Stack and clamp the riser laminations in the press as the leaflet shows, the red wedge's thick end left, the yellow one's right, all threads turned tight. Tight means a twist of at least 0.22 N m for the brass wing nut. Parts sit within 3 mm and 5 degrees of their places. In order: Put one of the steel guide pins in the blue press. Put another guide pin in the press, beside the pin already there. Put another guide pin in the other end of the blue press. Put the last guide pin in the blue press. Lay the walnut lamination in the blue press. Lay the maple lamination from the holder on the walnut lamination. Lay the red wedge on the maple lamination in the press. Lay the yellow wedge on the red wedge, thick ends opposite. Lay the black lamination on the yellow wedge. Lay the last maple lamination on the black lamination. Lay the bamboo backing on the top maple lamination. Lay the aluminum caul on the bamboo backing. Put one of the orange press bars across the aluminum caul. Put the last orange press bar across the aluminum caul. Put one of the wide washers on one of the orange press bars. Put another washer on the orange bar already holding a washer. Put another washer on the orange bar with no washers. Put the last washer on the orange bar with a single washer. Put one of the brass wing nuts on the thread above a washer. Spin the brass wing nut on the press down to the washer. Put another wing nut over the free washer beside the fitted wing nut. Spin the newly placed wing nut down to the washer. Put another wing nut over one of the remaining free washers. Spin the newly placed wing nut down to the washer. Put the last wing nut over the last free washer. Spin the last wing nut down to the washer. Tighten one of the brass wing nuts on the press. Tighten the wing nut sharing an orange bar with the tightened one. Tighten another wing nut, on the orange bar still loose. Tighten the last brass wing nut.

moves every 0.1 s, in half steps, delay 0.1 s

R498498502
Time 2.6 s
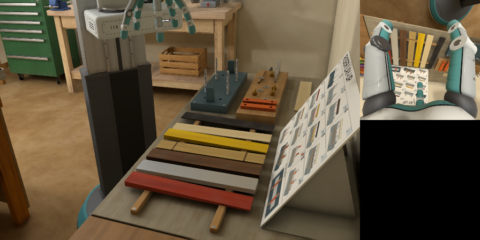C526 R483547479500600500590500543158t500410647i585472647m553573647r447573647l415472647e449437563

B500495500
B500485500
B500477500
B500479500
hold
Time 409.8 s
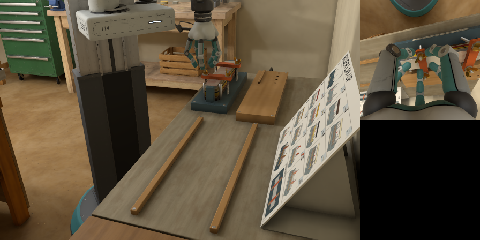C526 R517595558501600500600499507045t500469647i529491647m518525646r482525647l471491647e470442572

hold
R496502500500490500500t500503500i497501500m498498500r502497500l503500500
R496508500500478502500t500503499i495502498m497496498r503496498l506501498
R496516500500478502500t500501500i499500500m499500500r500499500l502500500
R498524500500484500500t500501499i498501499m499499499r501499499l502501499
R498526500500492500500t500506498i492502497m496494498r504494498l508503497
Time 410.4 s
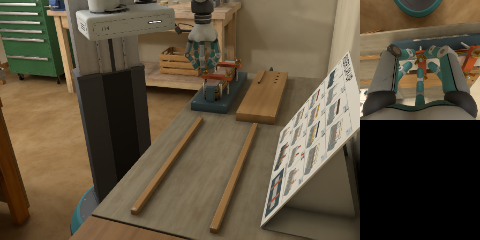C526 R517597558500600500598500519039t500472646i526492646m516522645r484522646l475491646e472444571

R498522500t500500501i500500501m501500501r500500501l499500501
R496512500t500501500i498501500m499499500r501498500l503501499
Rt500497502i504499502m502503502r498503502l495499502
Rl497499501
Rt500500501i500500501m500500501r500500501l500500501
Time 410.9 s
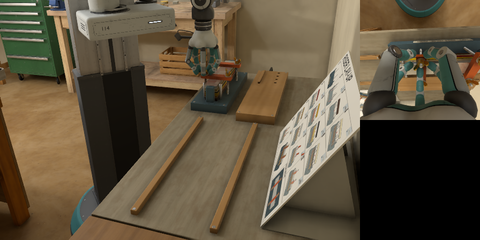C526 R517602558500600500598500522037t500473646i525492646m516522646r485521646l476492646e476446570

Rt500505500i496501500m498497500r503496500l504501500
Rt500506500m497496500
Rt500506500i495502500m497496500r503495500l505502500
Rt500506500i495501500m497496500r503496500l505501500
Rt500506500i496501500m497496500r503496500l505501500
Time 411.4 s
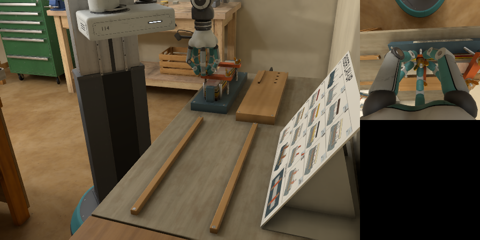C526 R517602558500600500598500522028t500478647i521493647m514519647r487518647l479493647e476446570

Rt500506500i495502500m497496500r500499500l505502500
Rt500506500i495502500m497495500r500500499l505502500
Rt500506500i495502500m500500499l505502500
Rt500506499i495502499l505502499
Rt500506500i495502500m501500499l506502500
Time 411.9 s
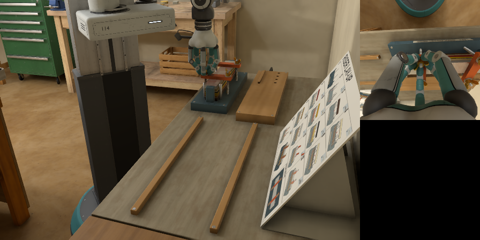C526 R517602558500600500598500522020t500487647i514495647m511516647r487517647l486495647e476446570

Rt500506500i495501500l505502500
Rt500506500i495501500l501500500
Ri494501499
Rt500503498i492502501
Rt500505497i491501500m499498499r501498499l505501498
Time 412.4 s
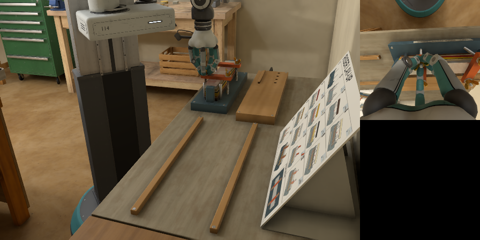C526 R517602558499600500598500522018t500492649i511498648m512518647r487518647l487497648e476446570

Rt500510495i489502493m495492496r506492496l512503494
Rt500516491i483504485m490486491r510486491l519505489
Rt500518489i479505481m488482488r513483488l522506485
Rt500515490i480504485m491485490r511485490l520506487
Rt500515490
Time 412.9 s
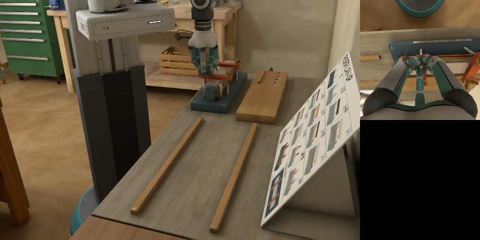C526 R517602558499600500598501522014t500494648i510499647m510516646r488516646l489497647e476446570

Rt500516490i479504486m491484490r511484490l521506486
hold
R500498502500502500500
R500498502500524500500
R498498504500548498500
R500498504500560498500
R500498504500558500500m489486490
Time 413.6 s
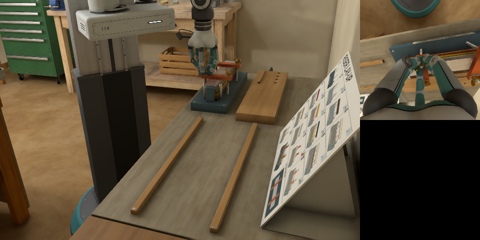C526 R517602558500600500600500504013t500494647i510499647m511514646r488516646l489498647e476446570

R500498502500538500500m488488490r510483489
Ri482508487m487490491r508482489l521504486
Ri483510487m486491491
Rm485491491r506481490l516508489
R500498500500506498500
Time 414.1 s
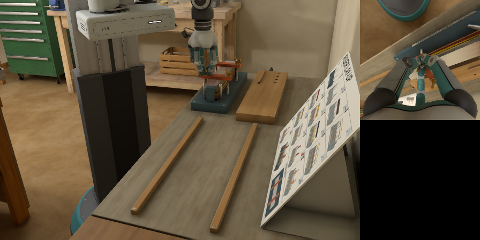C526 R517602558499600500597501476012t500495647i507496646m512512645r491518646l492497646e476446570

R500498502500528498500i484511487r506480489
R502498502500552500500
R502498502500562500500
R502498500500560500500t501514491m485491491r505479489l516509488
R500498500500540498500t501514491i485511488
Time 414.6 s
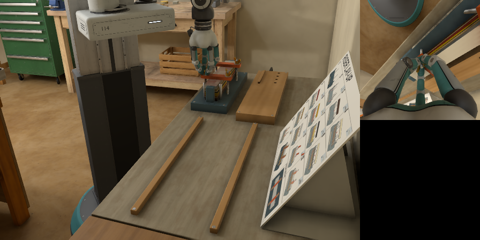C526 R517602559499600500582500442012t500496646i507497646m512513645r490518646l492497646e476446570

hold
hold
hold
R500498498500530500500t501514491i486511488m484491490r504478488l516510487
R500498498500558500500t501513491i486512488
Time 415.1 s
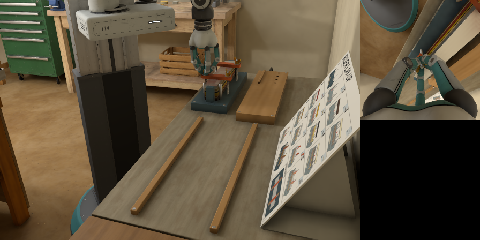C526 R517602559500600500575500433012t500496646i507497646m512513646r490518646l492497646e476446570

R500498498500568500500t502513492m484492491l516511488
R500498498500564500500t502513492l515511488
R498498496500542500500t502513492r504477489
Rt502513492i486511489
Rt502513492m484492491l515512488
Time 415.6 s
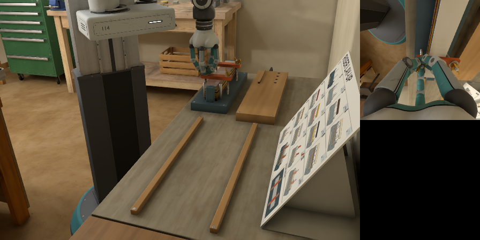C526 R518602560500600500533500406013t500496646i508498646m511513646r489518646l492497646e477446571

Rt502513492i487512489r503477488
R496498496500506500500t502513492m483492491
R496498496500534500500t502513492
R498498496500562500500t502513492l515513487
R498498496500574500500t502512492i488513489
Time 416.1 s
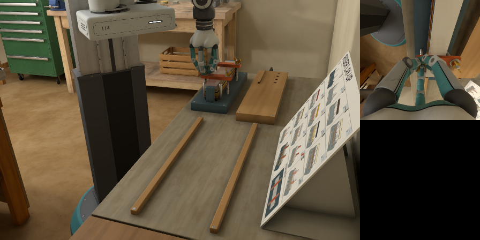C526 R518602560500600500517500401013t500496646i507497646m512513646r491520646l492499646e477446571

R498498496500572500500t503512492i489514490m481494490r500474488l516511487
R498498494500548500500t500514491i490515491m480493490r498473488l519507486
Rl520504486
Ri482510486m484487489r502477490l519500488
Rm484487489
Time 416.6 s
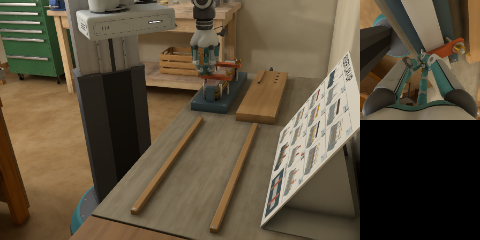C526 R518602560500600499479499402017t500494647i507493647m515512646r498524645l492502645e477446571

Ri481510486m486487489r503479490l517501488
R500498494t500506494i489507491m487495493r499484494l509499493
Rt500487500i505502497m494506498r492494499l493494499
Rt500481500i516498499m499514501r486501502l482491502
Rt500482501i517500500m500514502r485503503l482491503
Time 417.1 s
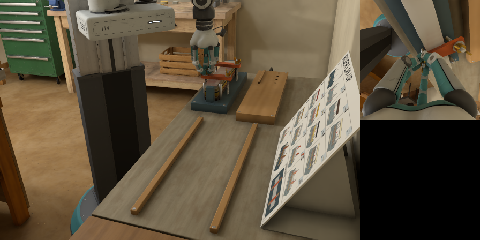C526 R518602560500600500478500402018t500489646i512488647m516511644r498522644l489499644e477447570

Rt500486501i516501500m503512503r485504503l485493503
Rt500493500i509502500m502505501r486503502
Ri503502500r488500500l497499500
Rm500499500r496499500
Rr502498500
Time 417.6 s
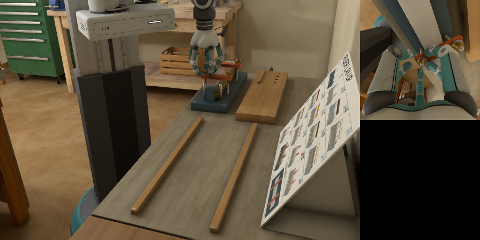C526 R518602559500600500476500403044t500472647i529491646m517524646r479525647l472491647e477446570

R498496500r504498500
R498484500i499500500
R498468500
R498452500
R496440500t500498500i501500500m501501500r500500499l499499500
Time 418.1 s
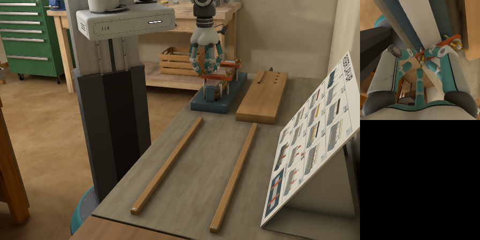C526 R519598559500600500476500403042t500471647i528491646m517523647r482524647l472491647e474445571

R496436500t500495500i505499500m503504500r498504500l496498500
R498436500t500492500i508498500m505507500r495507500l492497500
R498440502t500491500i509497500m506508500r494508500l491497500
R498444502r496506500
R498446500
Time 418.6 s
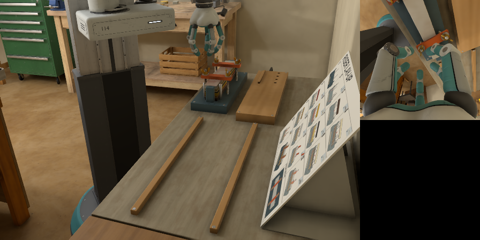C526 R518582559500600500476500403055t500464647i534489646m521529647r479529647l466489647e459438576

R500446500
R498448500
R498450500
R498460500
R498472500
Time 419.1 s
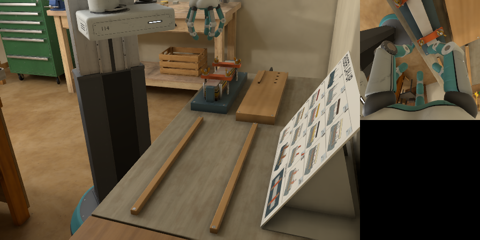C526 R518566559500600500476500403063t500461647i537488646m523532647r477532647l462488647e445435579

hold
R498496498
hold
hold
hold
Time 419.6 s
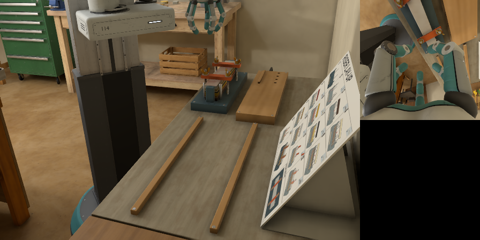C526 R518564559500600500476500403063t500461647i537488646m523532647r477532647l462488647e444435579

hold
hold
hold
hold
hold
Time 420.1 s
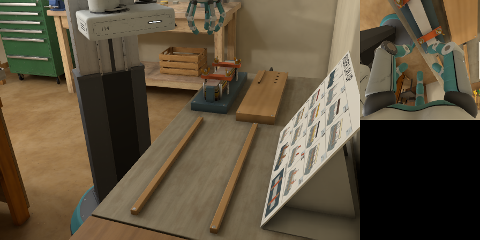C526 R518564559500600500476500403063t500461647i537488646m523532647r477532647l462488647e444435579

hold
hold
hold
hold
hold
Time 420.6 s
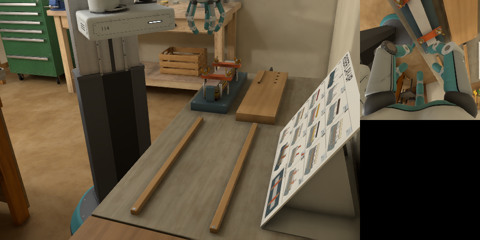C526 R518564559500600500476500403063t500461647i537488646m523532647r477532647l462488647e444435579

done
